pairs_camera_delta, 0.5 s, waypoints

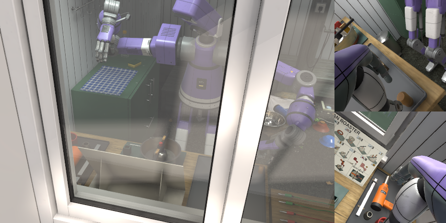R -274 -261 1596, -4 86 51, -22 49 -84, 96, tips 15 -12 123, 21 106 124, 4 106 125, -13 107 122. L 452 228 1616, -5 86 52, 86 30 -41, 23, tips 15 -20 124, 15 -73 125, 7 -43 74, -10 -40 66. Base. Camera 1087, 5 -86 -51

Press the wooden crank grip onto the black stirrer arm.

R: position x=+0 y=+0 z=+0 | L: position x=-1 y=+25 z=+15 rotation rx=-0.2 ry=+0.3 rz=-0.6 thumb thumb_x=+0 thumb_y=+0 thumb_z=+0 index index_x=+0 index_y=+0 index_z=+0 middle middle_x=+0 middle_y=+0 middle_z=-1 ring ring_x=+0 ring_y=+0 ring_z=+0 | base forward=+0 left=+0 turn_left=+0.0
